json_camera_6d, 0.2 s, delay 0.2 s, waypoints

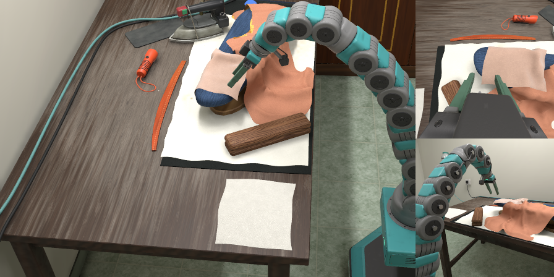R 81 -185 1821, -48 52 71, 30 -66 69, 48. Camera 2047, -7 -74 -67
{"arm": {"position": [0.081, -0.185, 1.821], "rotation": [-0.826, -0.540, -0.160, 0.298, -0.660, 0.689], "gripper": 0.048}}

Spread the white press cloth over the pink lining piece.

{"arm": {"position": [0.077, -0.142, 1.787], "rotation": [-0.817, -0.559, -0.142, 0.330, -0.656, 0.679], "gripper": 0.054}}
